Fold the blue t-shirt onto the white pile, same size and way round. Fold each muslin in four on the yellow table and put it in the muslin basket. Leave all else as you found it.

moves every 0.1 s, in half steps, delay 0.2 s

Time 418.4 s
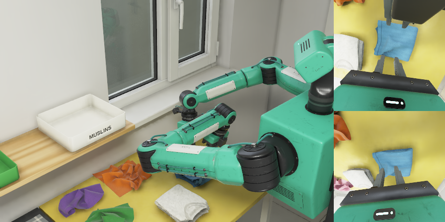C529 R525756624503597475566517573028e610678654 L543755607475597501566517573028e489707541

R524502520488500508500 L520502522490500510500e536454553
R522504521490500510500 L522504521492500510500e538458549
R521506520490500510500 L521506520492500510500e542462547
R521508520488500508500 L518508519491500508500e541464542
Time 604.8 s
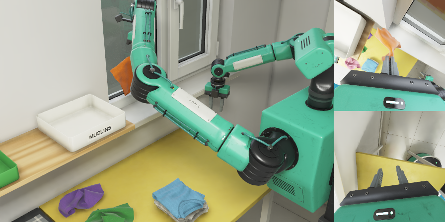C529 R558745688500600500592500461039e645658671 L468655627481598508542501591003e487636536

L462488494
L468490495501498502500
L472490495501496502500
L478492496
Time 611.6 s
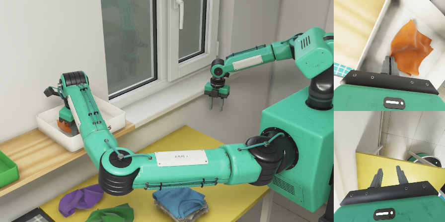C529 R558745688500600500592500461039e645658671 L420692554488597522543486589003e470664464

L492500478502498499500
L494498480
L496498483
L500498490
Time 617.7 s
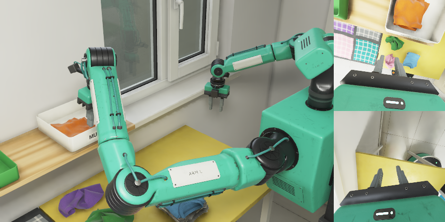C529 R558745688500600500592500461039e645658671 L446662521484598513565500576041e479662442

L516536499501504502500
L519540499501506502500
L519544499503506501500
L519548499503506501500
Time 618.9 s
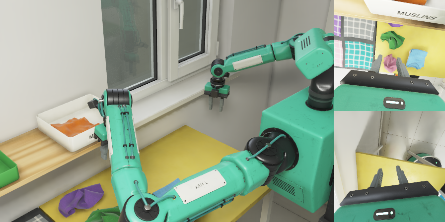C529 R558745688500600500592500461039e645658671 L455694523484597517573500568042e487672429

L518566519503510501500
L518566519503510501500
L518566519501508502500
L517564522501508502500
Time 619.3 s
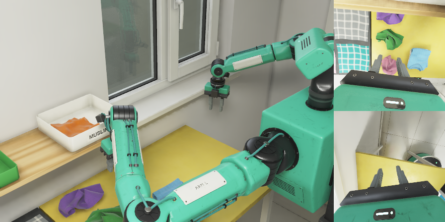C529 R558745688500600500592500461039e645658671 L459709526484597519578500563042e488674427

L517564522503508501500
L515564521503508501500
L512564521501508502500
L512562521501508502500
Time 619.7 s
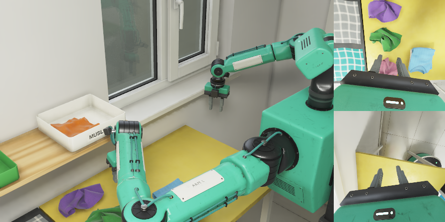C529 R558745688500600500592500461039e645658671 L462724531485597521582500558042e487675428

L509558520501508502500e484498523
Re492498498 L505556521501508502500e480496528
Re496508501 L500556524500508500500
L495552528500506500500
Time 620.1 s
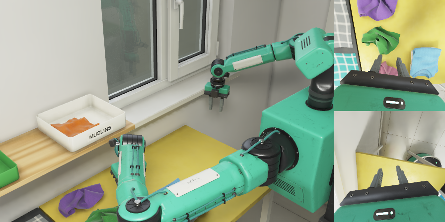C529 R558745688500600500592500461039e645658671 L464738536485596523585501553042e484675431

L496550529500506500500
L493546529
L490546528501504502500
L491542526500506500500
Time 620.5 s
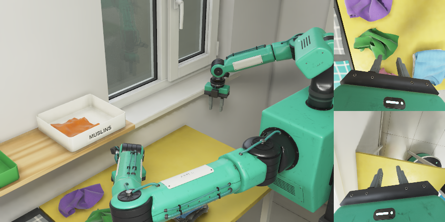C529 R558745688500600500592500461039e645658671 L463750542487596523588500548042e480676439

L489538527500506500500
L489534527
L490530524501504502500
L490526521
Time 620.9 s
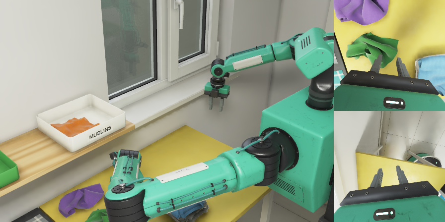C529 R558745688500600500592500461039e645658671 L460760549488596524589500545042e475678447

L491524518500504500500
L493518515
L495514513
Le494500516
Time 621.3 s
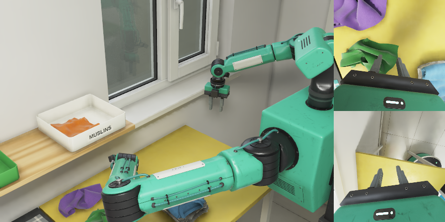C529 R558745688500600500592500461039e645658671 L457767554488596524591500542042e473680454

L501500502
hold
hold
hold
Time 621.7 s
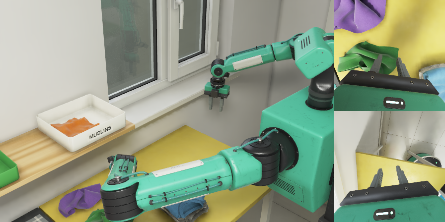C529 R558745688500600500592500461039e645658671 L456769555488596524591500542042e472680456

hold
hold
L502498499
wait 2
L499500503
L500506507
L501510509
L500512510
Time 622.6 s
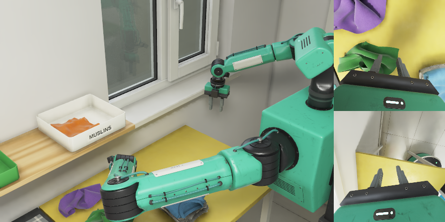C529 R558745688500600500592500461039e645658671 L456770556488596525591500542042e472681457

L500516510
L501518512
L501518509
L500518507
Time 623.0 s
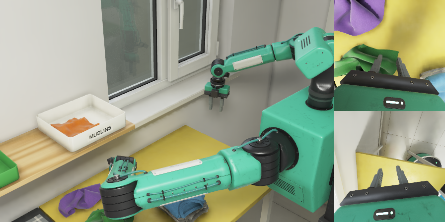C529 R558745688500600500592500461039e645658671 L455774558488596524591500542042e471682460

L499520506
L499518503
L501512502
L501508502
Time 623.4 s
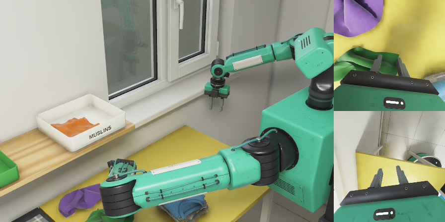C529 R558745688500600500592500461039e645658671 L455778560488596524591500542042e470684463

L502504499e497496509
hold
hold
L503498501
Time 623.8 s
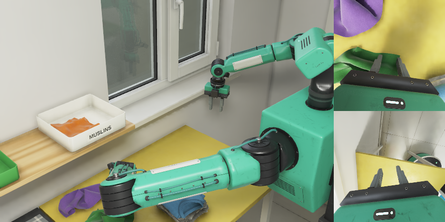C529 R558745688500600500592500461039e645658671 L455780560488596524591500542042e470684464

hold
L502502499
L502506499
hold
L502504499500502500500
hold
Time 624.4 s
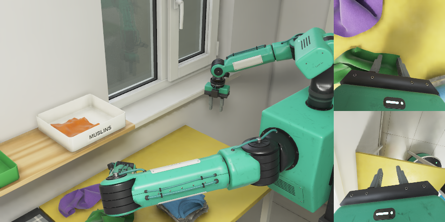C529 R558745688500600500592500461039e645658671 L455781560488596525591500542042e470684465

hold
L502504499500500500497
hold
hold
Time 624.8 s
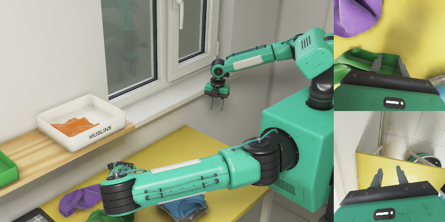C529 R558745688500600500592500461039e645658671 L455781560489596525591500541042e470684464

L503504498499500503497
hold
L502504499500500500497
hold
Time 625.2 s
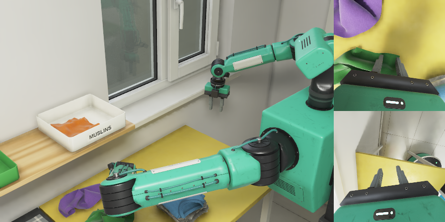C529 R558745688500600500592500461039e645658671 L455781560488596525591500542036e470684464

L501504497498500501497
hold
L501504497498500501497
hold
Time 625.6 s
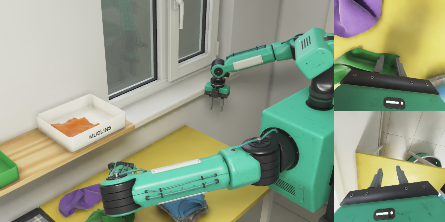C529 R558745688500600500592500461039e645658671 L455781560488596525591500542030e470684464

L501504497500500500497
hold
L501504497498500501497
hold
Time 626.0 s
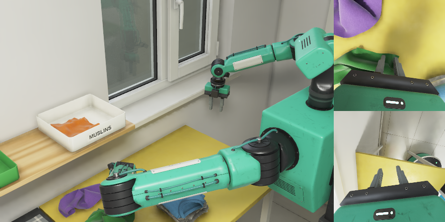C529 R558745688500600500592500461039e645658671 L455781560489596525591500541024e470684464

L502504499500500500497
hold
L501504497498500501497
hold
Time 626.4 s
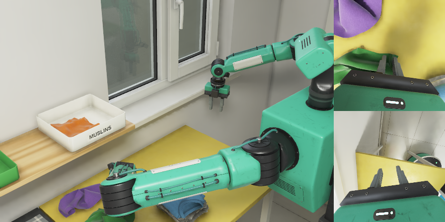C529 R558745688500600500592500461039e645658671 L455781560489596525591500541019e470684464

L503504498500500500497
hold
L501504497500500500497
hold
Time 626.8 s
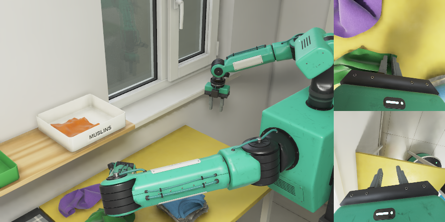C529 R558745688500600500592500461039e645658671 L455781560489596525591500541013e470684464

L501504497498500501497
hold
L502504499500500500497
hold
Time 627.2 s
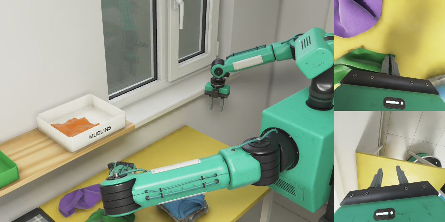C529 R558745688500600500592500461039e645658671 L455781560488596525591500541005e470684464

hold
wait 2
L503504498498500501508
hold
hold
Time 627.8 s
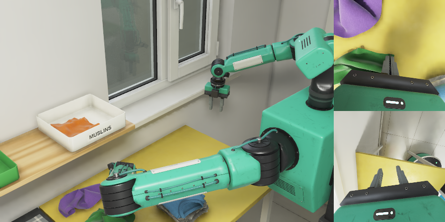C529 R558745688500600500592500461039e645658671 L455781560488596525591500541002e470684464

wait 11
L502504499500500500490
hold
hold
hold
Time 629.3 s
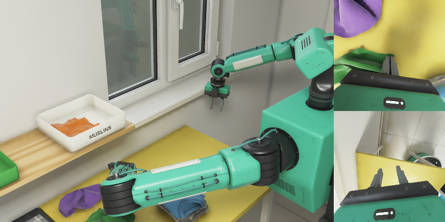C529 R558745688500600500592500461039e645658671 L455781560488596525591501542002e470684465

hold
L506498508501496502500
L510494518503494505500
L513490525503494508500
L515486526503494508500
L516484528504492509500
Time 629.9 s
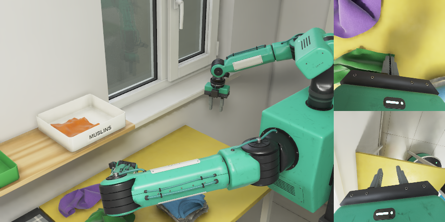C529 R558745688500600500592500461039e645658671 L456781562486596526590501544002e469685466

L518486529504492509500
L519486531504492509500
L520488532505492507500
L521488534505492504500e494500533
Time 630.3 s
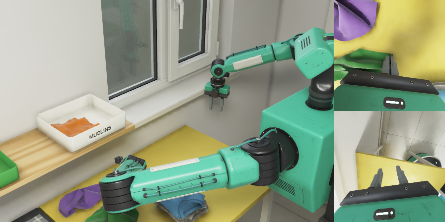C529 R558745688500600500592500461039e645658671 L459778569479594527587506549002e469686470

L522490536507490503500
L523490537507490500500
L524490539507492500500
L527492540506492501500
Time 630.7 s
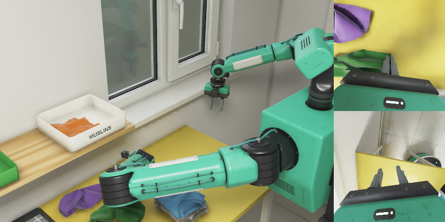C529 R558745688500600500592500461039e645658671 L463776576473592529583507555002e468686476

L528492541506490501500
L529490543508490502500
L528490541508490502500e499508542
L530488540509488499500e501506543
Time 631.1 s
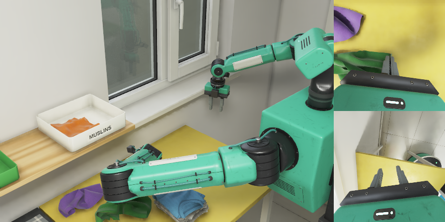C529 R558745688500600500592500461039e645658671 L468774585471591531579504561002e467689483

L533486541509488499500
L534484539505486497500
L536482538503484493500
L536480541503482491500
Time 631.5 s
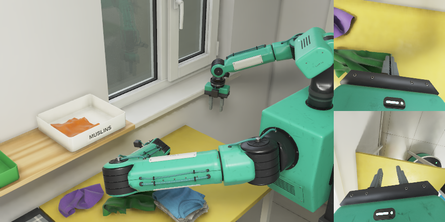C529 R558745688500600500592500461039e645658671 L475772594469589534574500567002e467691492

L537478540503482491500e505498553
L537474540502482492500e506496554
L537472540502482492500
L537470540503480491500
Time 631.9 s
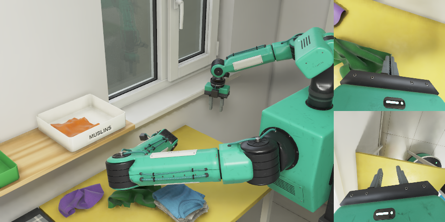C529 R558745688500600500592500461039e645658671 L483768603470590532564494576002e468692502

L538468537503480491500
L538468537503482491500
L537466536503482491500e512492550
L537464533502480489500
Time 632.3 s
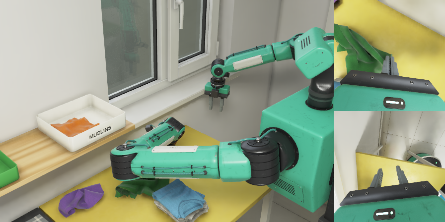C529 R558745688500600500592500461039e645658671 L491762612472592529552489585002e470692513

L537464533500480490500
L535464529499478491500
L535460529498478489500
L535458527498478489500
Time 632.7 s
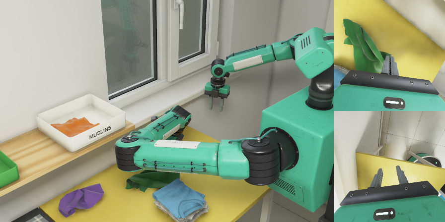C529 R558745688500600500592500461039e645658671 L499755620475593526538484591002e473691522

L534456525498478489500
L533454526498478489500e519482545
L531454525499478491500
L531452525499478491500
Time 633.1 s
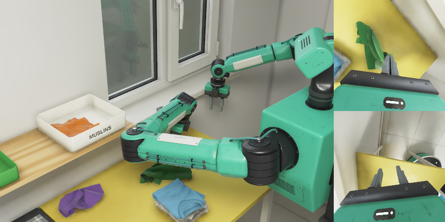C529 R558745688500600500592500461039e645658671 L507746627479596520520484597002e477689532

L532454522498478489500
L532454522498478489500
L529454521499478491500
L529454521499480491500
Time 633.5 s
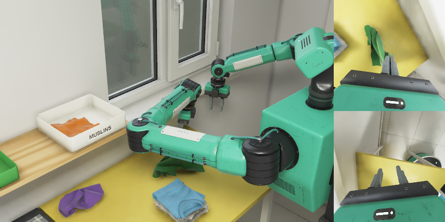C529 R558745688500600500592500461039e645658671 L514736632484597515503485599002e481685541

L531454520499480491500e523478537
L531456520499480491500
L528458520497480492500
L528460520498478494500
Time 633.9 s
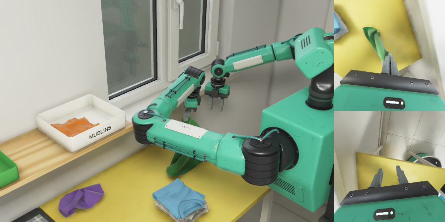C529 R558745688500600500592500461039e645658671 L520726637488599511486487598002e485681548

L528458520499478496500
L527460518498480497500
L526462516497482495500
L526462516498482494500
